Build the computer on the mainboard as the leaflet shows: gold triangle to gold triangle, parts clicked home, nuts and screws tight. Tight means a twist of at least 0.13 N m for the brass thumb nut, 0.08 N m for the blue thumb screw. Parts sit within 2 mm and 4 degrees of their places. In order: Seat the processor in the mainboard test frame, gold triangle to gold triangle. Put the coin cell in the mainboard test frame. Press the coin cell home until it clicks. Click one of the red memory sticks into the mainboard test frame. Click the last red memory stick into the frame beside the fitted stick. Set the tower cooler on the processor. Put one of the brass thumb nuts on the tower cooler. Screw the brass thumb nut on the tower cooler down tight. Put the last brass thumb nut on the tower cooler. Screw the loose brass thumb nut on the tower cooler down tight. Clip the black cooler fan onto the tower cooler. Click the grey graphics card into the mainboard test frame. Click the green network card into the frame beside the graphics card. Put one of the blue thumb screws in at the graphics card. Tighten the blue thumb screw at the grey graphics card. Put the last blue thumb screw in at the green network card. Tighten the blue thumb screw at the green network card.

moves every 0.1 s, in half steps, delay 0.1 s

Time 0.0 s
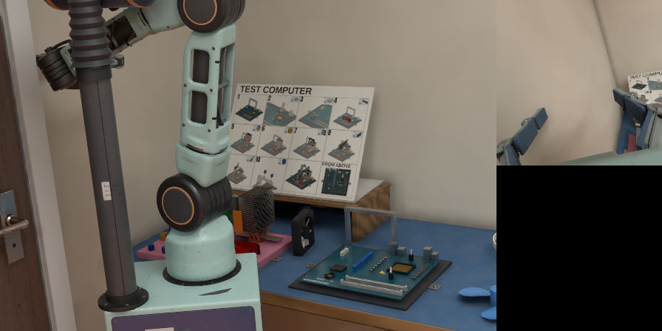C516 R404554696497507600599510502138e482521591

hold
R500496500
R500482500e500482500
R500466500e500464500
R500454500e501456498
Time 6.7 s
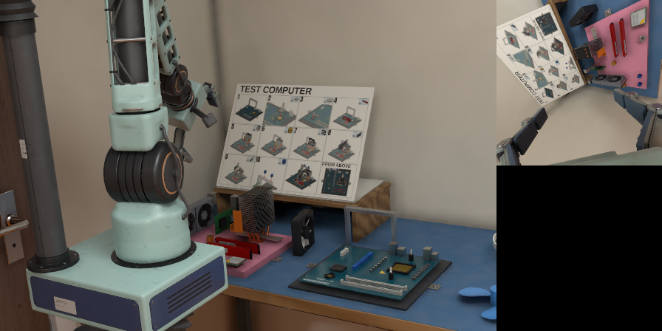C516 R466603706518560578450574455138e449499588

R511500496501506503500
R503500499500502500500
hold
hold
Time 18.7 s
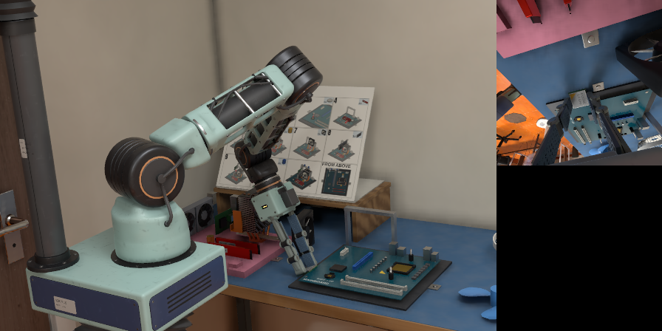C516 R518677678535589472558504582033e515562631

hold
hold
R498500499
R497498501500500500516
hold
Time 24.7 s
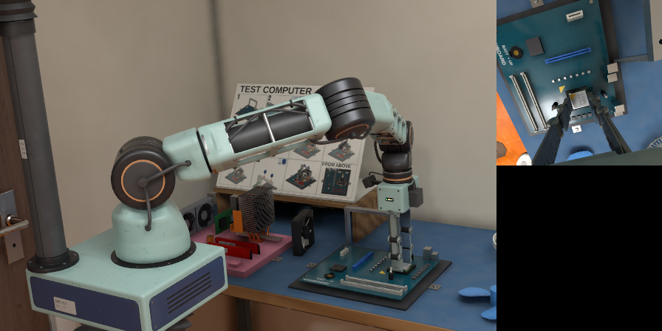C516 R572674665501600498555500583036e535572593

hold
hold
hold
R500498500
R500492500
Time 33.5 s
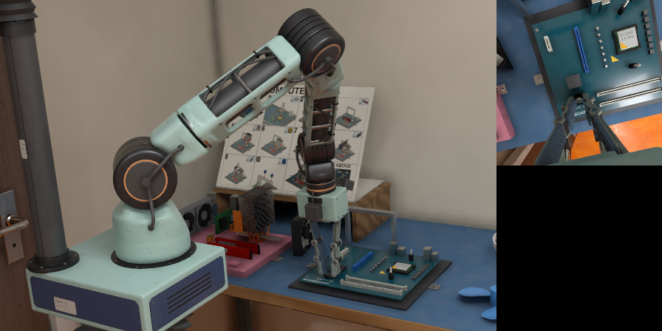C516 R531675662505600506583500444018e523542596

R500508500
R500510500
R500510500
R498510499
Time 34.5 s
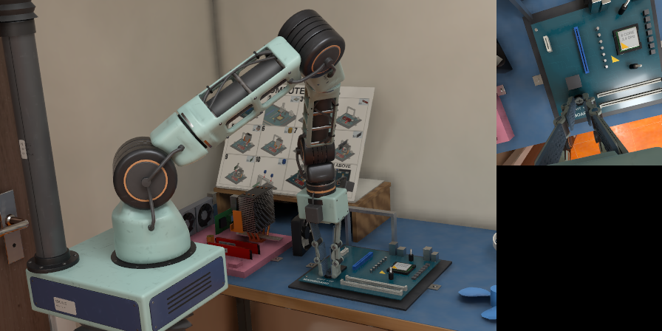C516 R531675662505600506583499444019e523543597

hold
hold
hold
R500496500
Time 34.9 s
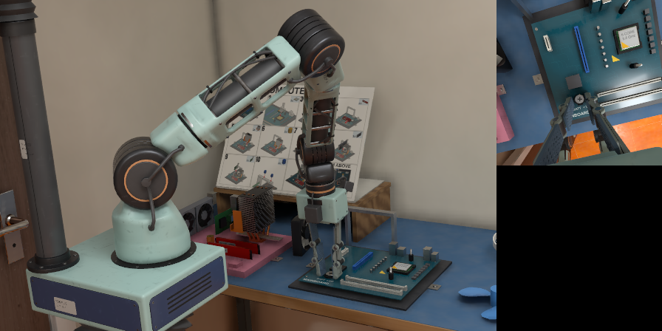C516 R531675662505600506583499444027e523543597

R500492500
R500490500
R500492500
hold
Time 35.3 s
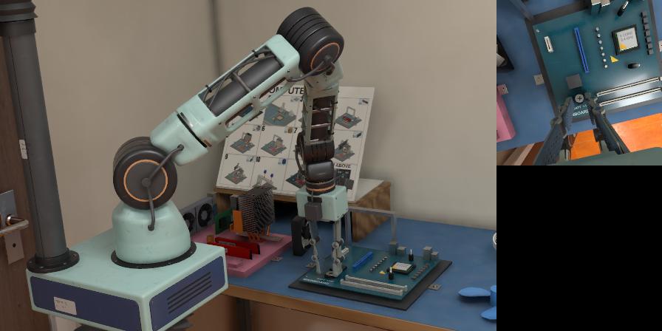C516 R531673662505600506583499444027e522541596

hold
hold
R502492501493500505472
R501486503488500512500
R501494503491500509500
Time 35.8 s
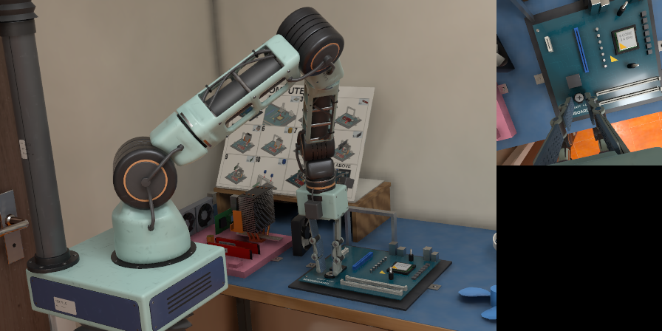C516 R531672663502600503583500444024e524543596

R500508500
R500512500
R502510501
R502508501
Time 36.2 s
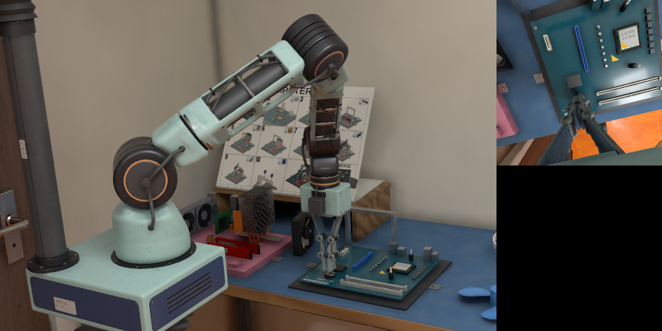C516 R531673663499600500583501444000e525545597

R500506500
R498504499
R496502498
R496500498
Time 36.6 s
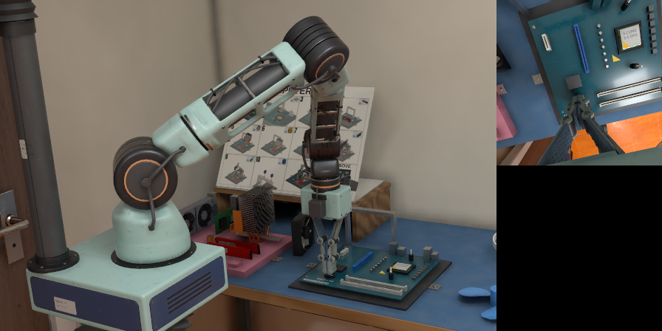C516 R531674663499600500583501444000e525546597

R498500499
hold
R500500500498500499530
R500492500
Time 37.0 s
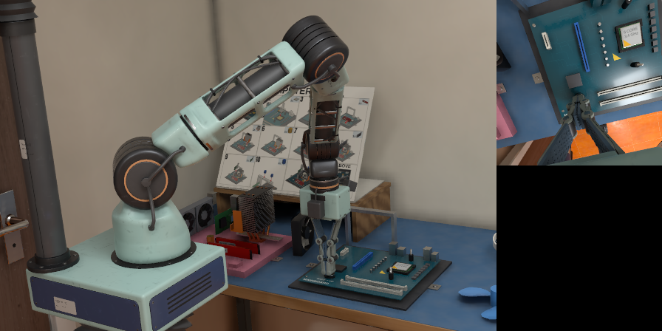C516 R531674662500600500583500444000e524546598

R502482501500500500540
R502476501502500501540
R502476501500500500532
R502484501
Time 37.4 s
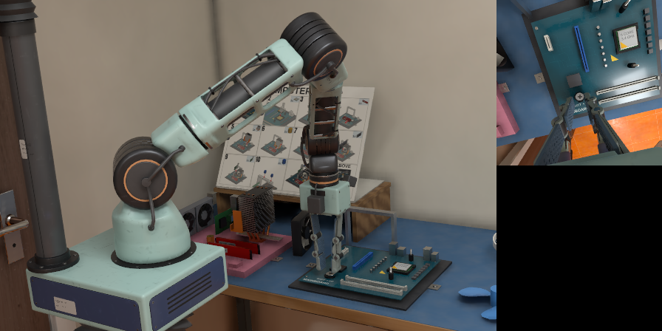C516 R531670663500600500583500444038e523543596

hold
R500500500
hold
hold
R500510500500500500460
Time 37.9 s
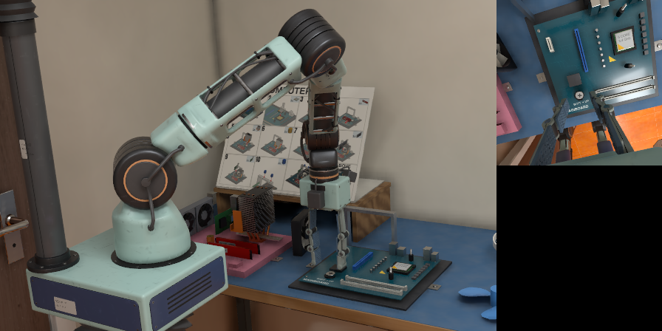C516 R531669663500600500583500444050e523543596

R500518500500500500460
R500518500500500500460
R501514498500500500460
R503512499
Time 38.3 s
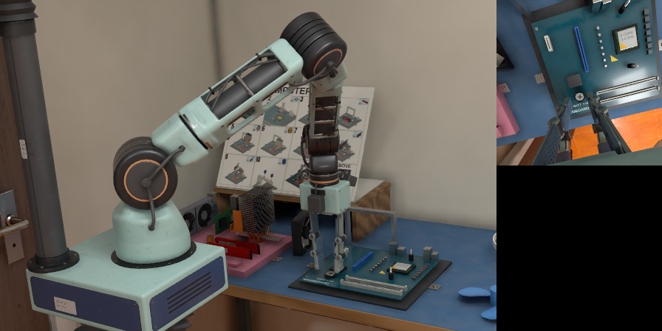C516 R531672663500600500583500444021e524545597

R502510501
R499508502
R500506500
R498504499
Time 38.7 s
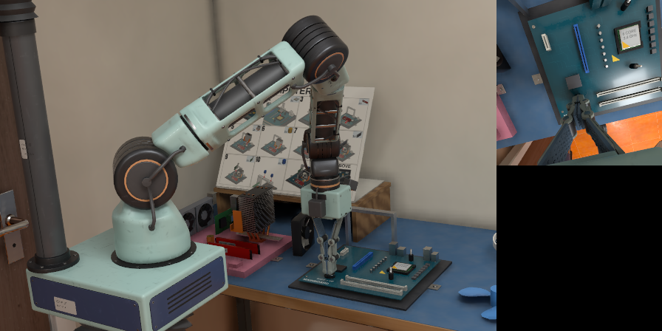C516 R531674663500600500583500444000e525546598

hold
R496500498
R496502498
hold
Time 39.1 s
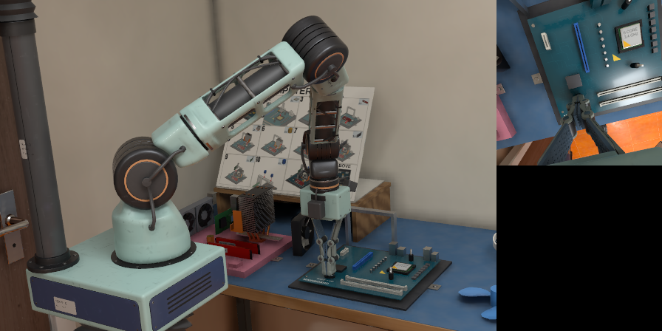C516 R531675663500600500583500444000e524546598

R501500498500500500530
R502492501
R504484502500500500540
R504476502500500500536
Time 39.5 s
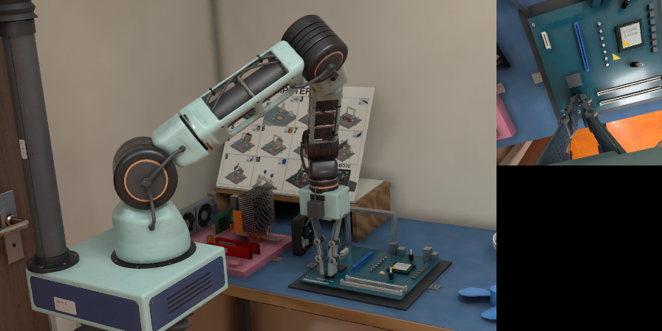C516 R531673662500600500583500444021e524545597

R502474501
R500484500
hold
hold
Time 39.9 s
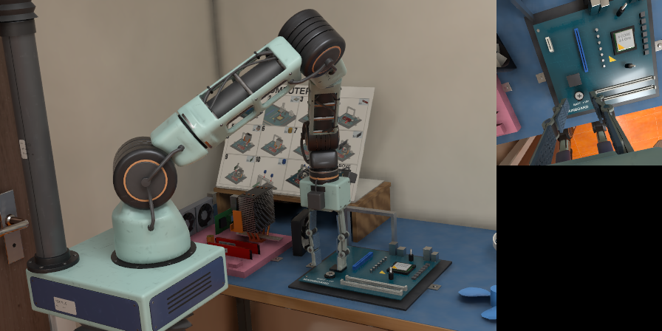C516 R531669663500600500583500444049e523543596

R500516500500500500460
R500528500501500498460
R500524500501500498460
R499514502500500500460
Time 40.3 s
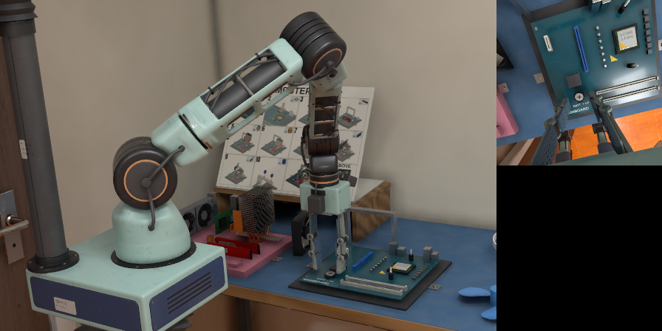C516 R531673663501600500583499444033e524544598

R500508500
R500508500
hold
hold
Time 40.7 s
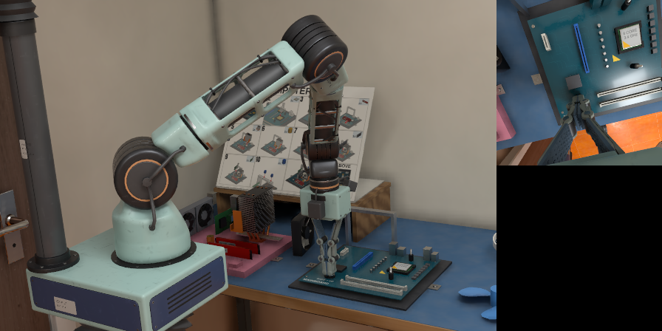C516 R531675663501600500583500444000e524545598

R500508500
R498514499
R498518499
R500522500
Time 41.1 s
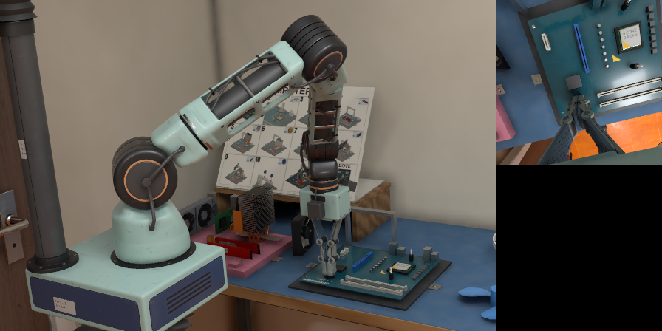C516 R531675663501600501583499444000e524545599

R500526500
R500528500
hold
hold
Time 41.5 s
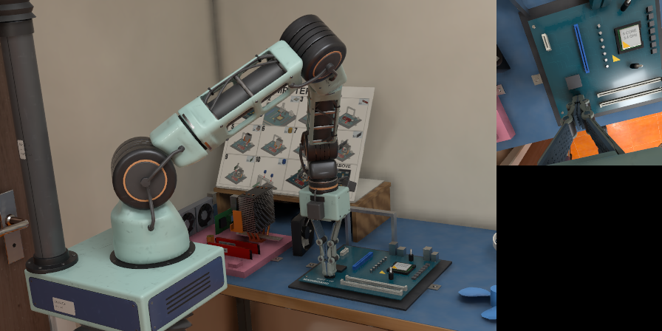C516 R531675663502600501583499444000e524545599

R500520500
R500512500
R500508500
R500506500
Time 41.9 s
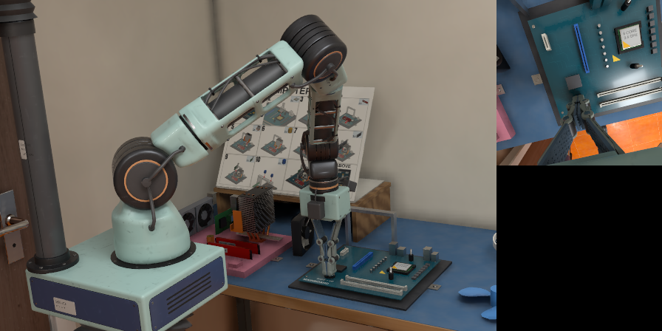C516 R531675663501600500583499444000e524545598

hold
hold
R500512500
R500518500
R498524499
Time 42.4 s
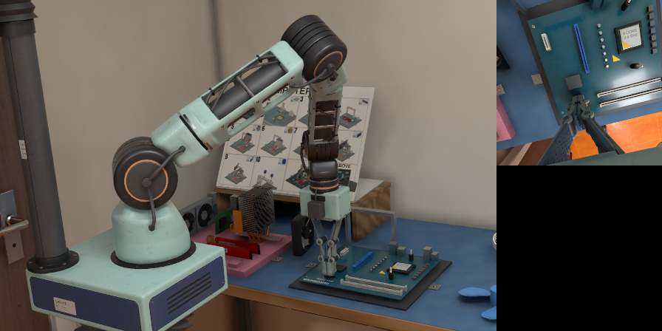C516 R531675663501600500583499444000e524545599

R498530499
R500536500
R500540500
R500544500
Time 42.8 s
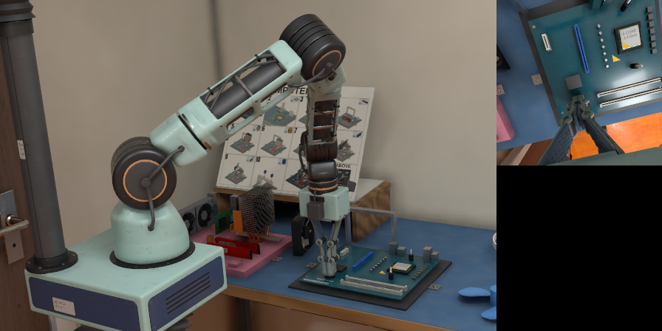C516 R531675663502600501583499444000e524545599

R500548500
R505506504499500502500
hold
hold
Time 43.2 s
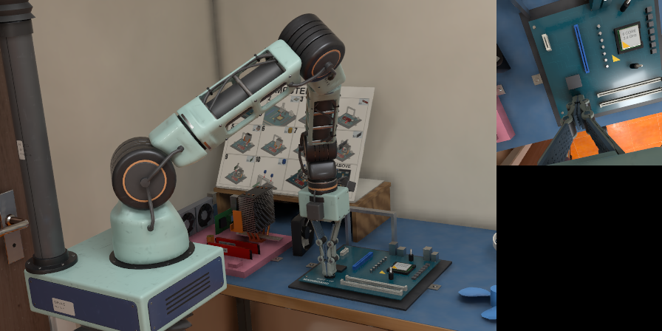C516 R532675663502600502583499444000e524545598

hold
R497508501500500500500
hold
R497502501
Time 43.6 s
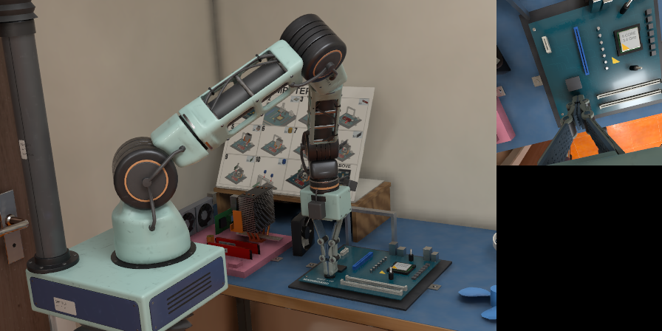C516 R532675663502600502583499444000e524545599

R498498499500500500524
R496492498
R495486497
R495488497
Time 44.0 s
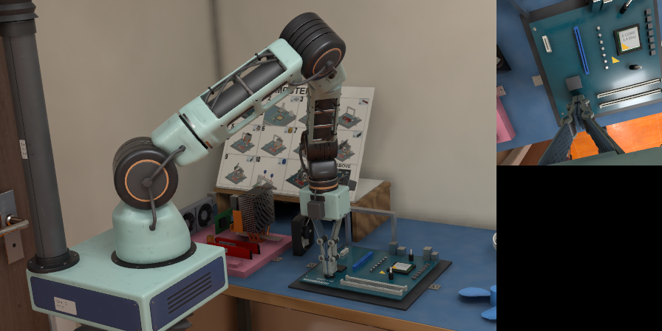C516 R531674663502600502583499444000e523543598

R499492497
hold
hold
hold
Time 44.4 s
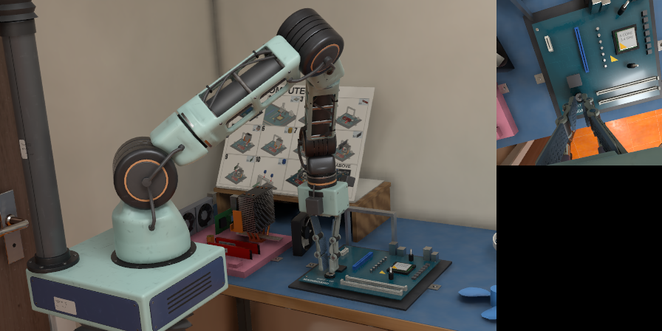C516 R531672663502600502583499444026e523542597

hold
hold
R500502500500494500500
R500502500499486502500
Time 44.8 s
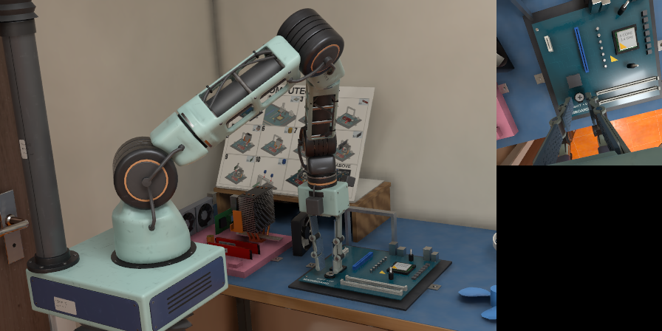C516 R531672663502600502584499446030e523543597

R500500500497476501500
R500500500498468499500
R499502502500456500500
R500502500499448502500
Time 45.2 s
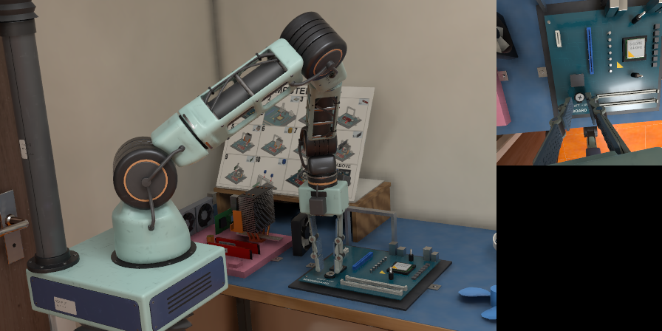C516 R531672663502600501595499468030e524545596

R502502501499448502500
R502502501500448500500
R500502500500454500500
R500500500498460499500
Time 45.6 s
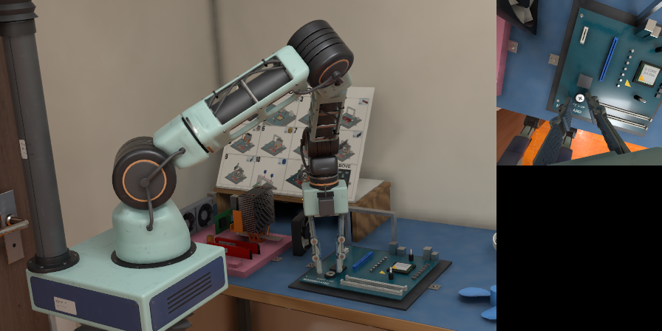C516 R531673663501600501600499506030e527548594

R500500500498468499500
R500502500499476502500
R501502498499482502500
R500500500500488500500
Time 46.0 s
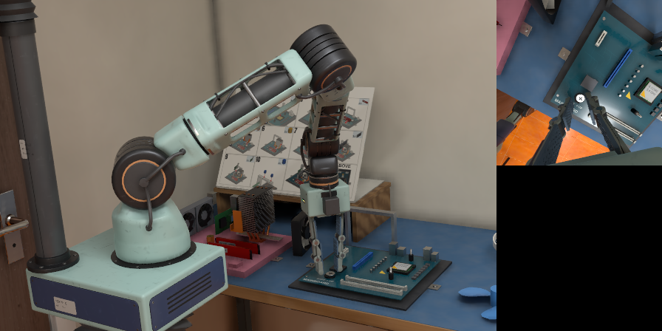C516 R531673663500600500597500526030e528550593

hold
R500500500
hold
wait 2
R503504495500500500497
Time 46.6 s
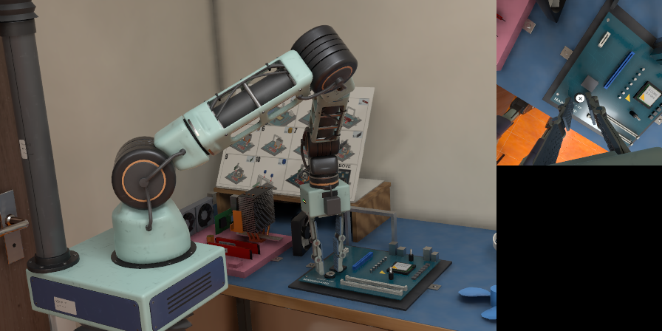C516 R531673663500600500596500528030e528550593

R504508491
R501510494
R499508497
R500506500
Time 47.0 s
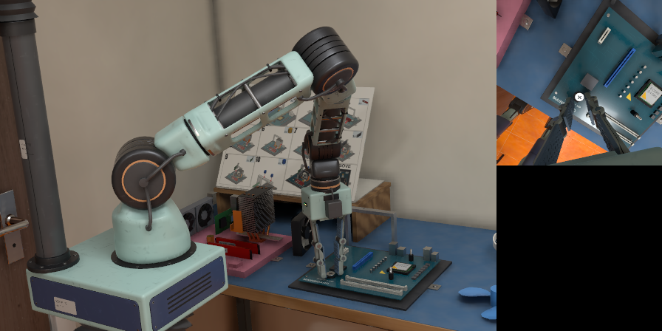C516 R531675661500600500596500528027e528550592

hold
hold
R499500502500500500489
hold
hold
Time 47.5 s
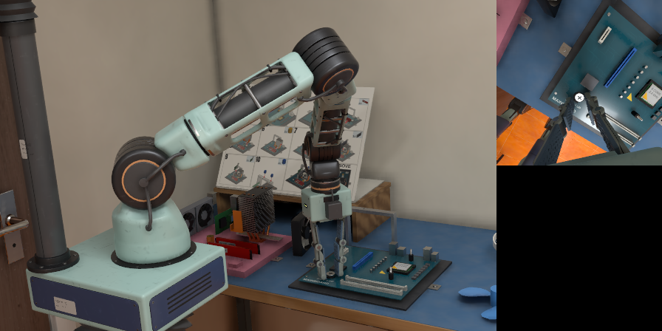C516 R531675662500600500596500528026e528550593

R500502500
hold
hold
R501504498500500500511
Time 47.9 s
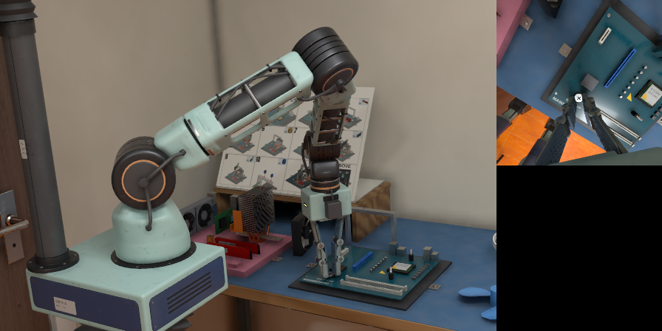C516 R531675662500600500596500528016e528550593

hold
hold
R500504500
hold
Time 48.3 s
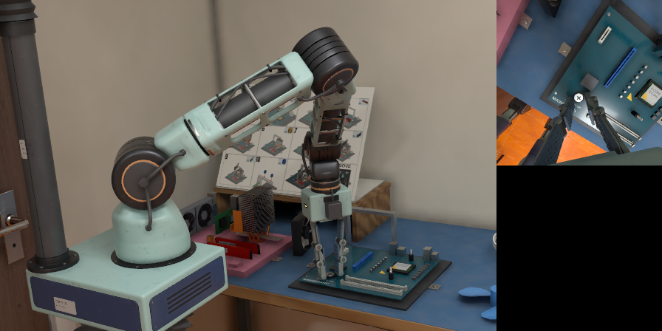C516 R532675661500600500596500528027e528550593

hold
R500498500
R500494500
R499490502
R499490506
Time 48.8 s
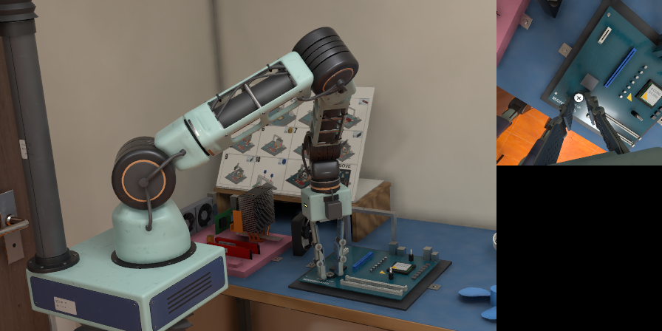C516 R531674662500600500596500528027e528550592

R499492506
hold
hold
hold
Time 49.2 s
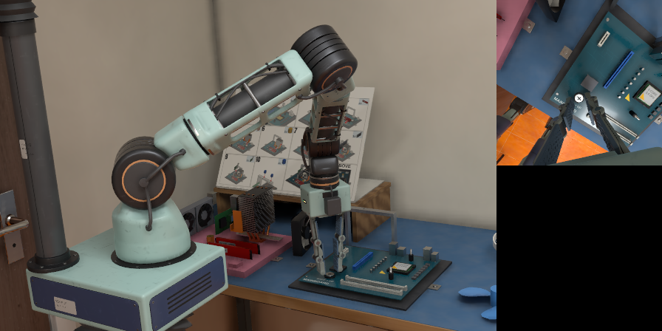C516 R531673662500600500596500528027e528549593

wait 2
R500504500500500500473
R499506502
R499506502
R500506500
R500508500
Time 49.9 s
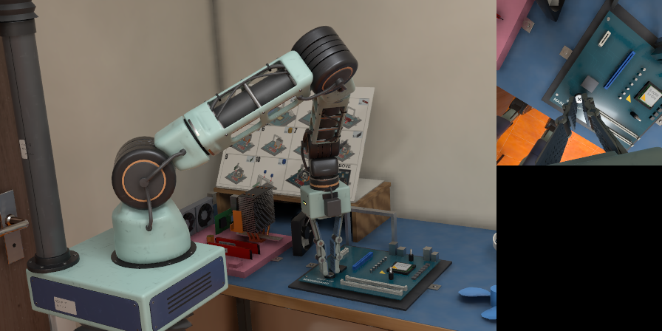C516 R531674663500600500596500528000e528550593

R500508500
R500506500
hold
hold
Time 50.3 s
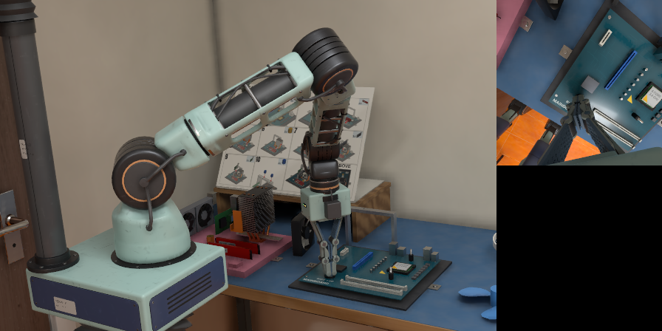C516 R531675663501600500596499528000e528551594

R500508500
R500512500
R500518500
R498522499e508518502
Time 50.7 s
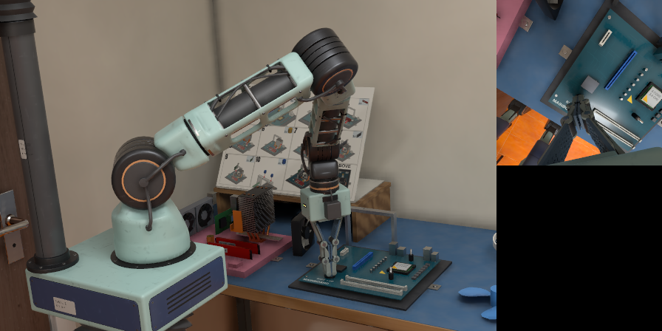C516 R531675663501600500596499528000e528551594

R500522500
R500526500
hold
R500524500
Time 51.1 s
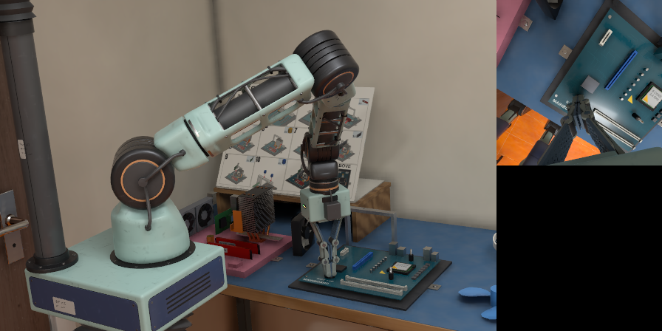C516 R531675663501600500596499528000e529552594

R500516500
R500508500
R500504500
R500500500
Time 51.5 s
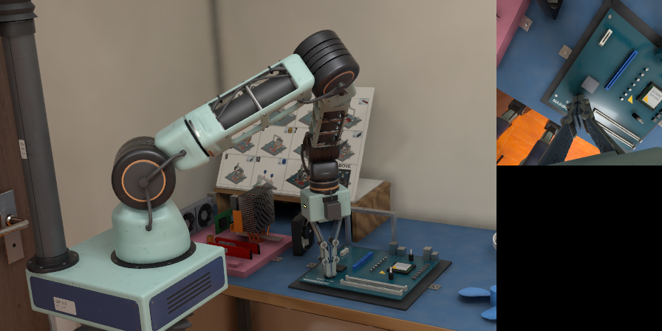C516 R531675663500600500596500528000e529552593

hold
hold
R500488500500498500500
R496474503500496500510
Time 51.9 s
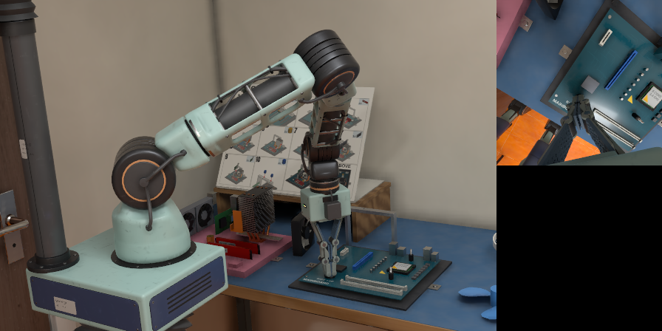C516 R531674663500600500596500528000e528551593

R483460512500490500515
R466456524500482500500
R445462540500476500500
R429472554500472500500
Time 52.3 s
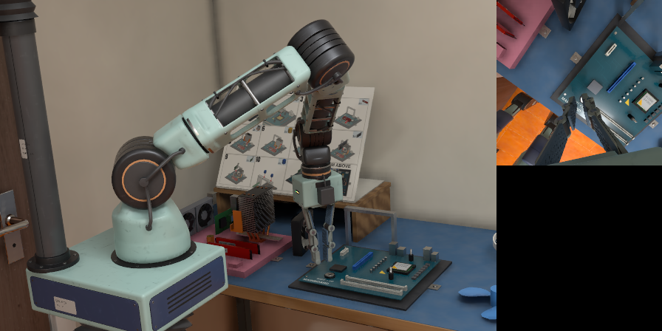C516 R524666668501600501592499540015e526546595

R422482560499472502500
R419488561499474502500
R417494560500476500500
R417496560500478500500e483514563
